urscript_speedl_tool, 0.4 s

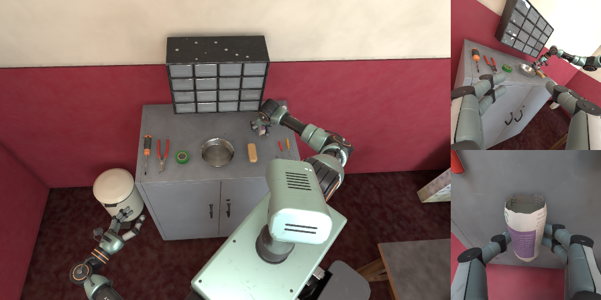R 218 1141 876, 3 94 35, -99 9 -13, 40, tips 0 -28 145, 12 28 146, -12 29 147. L -290 1024 377, 52 3 85, 77 -44 -46, 62, tips 0 40 145, 12 -39 146, -12 -39 146. Camera 1167, 3 84 54, 100 -3 0

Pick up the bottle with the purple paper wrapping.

speedl(in_tool([0.015, 0.019, -0.044, 0.00, 0.00, 0.00]), a=5) # right
rq_move(205) # right
set_thumb([0.000, 0.000, 0.000]) # right
set_index([0.000, 0.000, 0.000]) # right
set_middle([0.000, 0.000, 0.000]) # right
speedl(in_tool([-0.001, -0.001, 0.007, 0.00, 0.00, 0.00]), a=5) # left
rq_move(130) # left
set_thumb([0.000, 0.000, 0.000]) # left
set_index([0.000, 0.000, 0.000]) # left
set_middle([0.000, 0.000, 0.000]) # left
